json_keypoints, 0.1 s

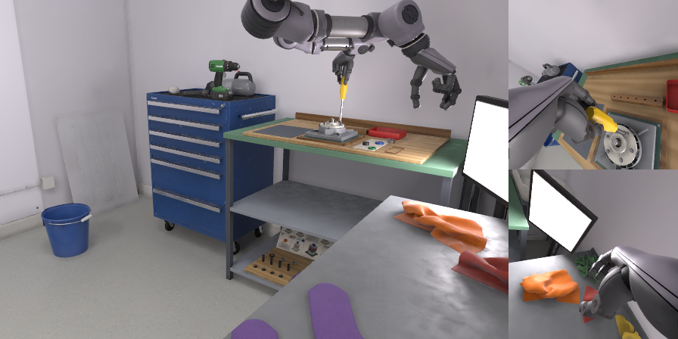R 380 -401 1121, 0 0 -100, 98 -18 0, 53, tips 15 13 124, 24 81 125, 5 81 126, -11 40 66, -27 38 59. L 469 426 1111, -5 0 -100, 3 -100 0, 19, tips 16 -28 124, 22 -63 126, 5 -59 125, -12 -43 56, -28 -40 51. Base. Camera -215 -1330 1243, 15 95 -29, 99 -15 1
{"right": {"points": [380.1, -400.8, 1240.6, 344.2, -394.3, 1120.7, 415.7, -407.1, 1120.6], "thumb": [14.8, 13.2, 124.3], "index": [23.6, 80.7, 125.3], "middle": [5.0, 80.9, 125.7], "ring": [-11.3, 39.7, 66.0], "little": [-27.1, 37.8, 59.1]}, "left": {"points": [474.9, 426.0, 1230.9, 469.4, 406.7, 1111.1, 468.1, 445.3, 1111.1], "thumb": [15.5, -27.6, 124.3], "index": [21.9, -63.2, 125.7], "middle": [5.0, -59.2, 124.9], "ring": [-11.8, -42.7, 55.6], "little": [-27.7, -40.0, 50.8]}, "base": [0.0, 0.0, 0.000]}

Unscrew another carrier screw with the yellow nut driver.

{"right": {"points": [379.9, -400.7, 1240.6, 343.9, -394.2, 1120.6, 415.7, -407.0, 1120.5], "thumb": [15.4, 12.5, 124.1], "index": [23.8, 81.2, 125.3], "middle": [5.0, 80.7, 125.7], "ring": [-11.4, 39.7, 66.1], "little": [-27.1, 37.8, 59.2]}, "left": {"points": [474.3, 423.6, 1232.0, 464.3, 416.3, 1112.0, 475.7, 437.1, 1112.1], "thumb": [20.3, -65.4, 107.3], "index": [19.9, -36.6, 113.8], "middle": [5.0, -46.9, 118.9], "ring": [-11.6, -42.3, 55.9], "little": [-27.4, -39.7, 51.1]}}
